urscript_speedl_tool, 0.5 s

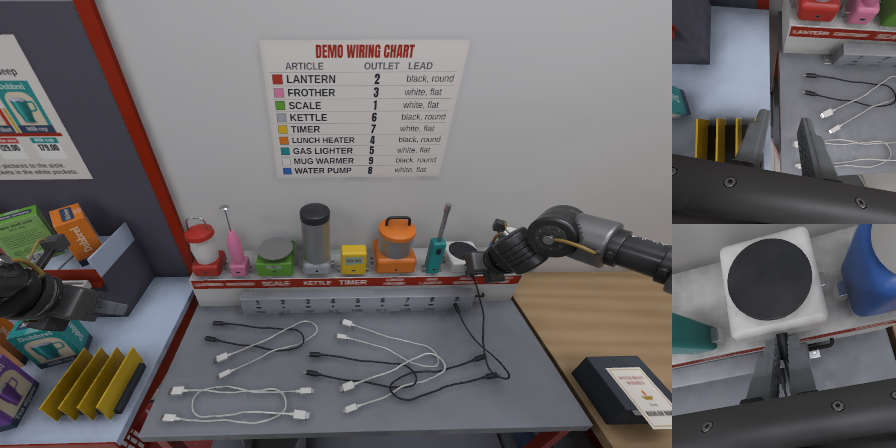R 365 548 544, -1 83 56, 100 0 2, 10. L -429 446 346, 10 86 51, 98 0 -19, 30. Base. Head -3 36. Camera 694, 0 58 81, 100 0 0

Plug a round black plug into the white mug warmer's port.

speedl(in_tool([-0.015, 0.001, -0.011, 0.00, -0.04, -0.01]), a=5) # right
rq_move(206) # right
speedl(in_tool([0.001, 0.000, 0.000, 0.00, 0.00, 0.00]), a=5) # left
rq_move(186) # left
set_base([0.000, 0.000, 0.002])
set_head([0.00, 0.00])
